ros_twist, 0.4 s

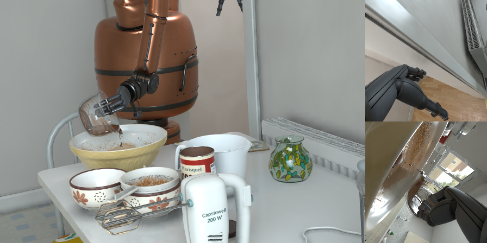R 147 -679 915, -69 -67 -28, 66 -74 13, 0, tips 12 30 103, 17 41 104, 4 42 104, -11 47 103. L 362 -29 1123, 0 0 -100, -100 0 0, 81, tips 13 10 103, 18 -89 104, 3 -89 105, -11 -90 102. Camera 970 -2154 1298, -35 90 -25, 94 34 -8

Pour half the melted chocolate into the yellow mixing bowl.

right_twist: {linear: {x: 0.006, y: 0.000, z: 0.009}, angular: {x: -0.05, y: 0.12, z: 0.00}}
right_gripper: {position: 0.000}
right_thumb: {thumb_x: 0.000, thumb_y: 0.000, thumb_z: 0.000}
right_index: {index_x: 0.000, index_y: 0.000, index_z: 0.000}
right_middle: {middle_x: 0.000, middle_y: 0.000, middle_z: 0.000}
right_ring: {ring_x: 0.000, ring_y: 0.000, ring_z: 0.000}
left_twist: {linear: {x: 0.000, y: 0.000, z: 0.000}, angular: {x: 0.00, y: 0.00, z: 0.00}}
left_gripper: {position: 0.081}
left_thumb: {thumb_x: 0.000, thumb_y: 0.000, thumb_z: 0.000}
left_index: {index_x: 0.000, index_y: 0.000, index_z: 0.000}
left_middle: {middle_x: 0.000, middle_y: 0.000, middle_z: 0.000}
left_ring: {ring_x: 0.000, ring_y: 0.000, ring_z: 0.000}
